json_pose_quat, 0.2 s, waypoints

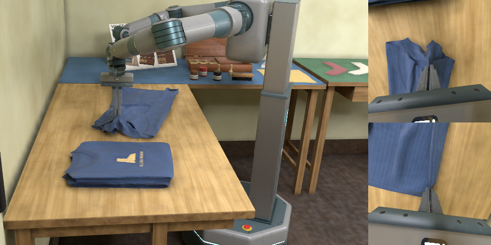R 704 29 49, 6 4 -100, 89 45 7, 4. L 476 489 73, 0 0 -100, 91 41 0, 4. Base. Camera -289 2004 710, 28 -89 -37, -95 -32 5
{"right": {"position": [0.704, 0.029, 0.049], "rotation": [0.018, 0.524, 0.851, 0.032], "gripper": 0.004}, "left": {"position": [0.476, 0.489, 0.073], "rotation": [0.000, -0.541, -0.841, -0.002], "gripper": 0.004}, "base": [0.000, 0.000, 0.000]}

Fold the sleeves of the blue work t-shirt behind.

{"right": {"position": [0.718, 0.035, 0.058], "rotation": [0.029, 0.524, 0.850, 0.049], "gripper": 0.006}, "left": {"gripper": 0.000}}
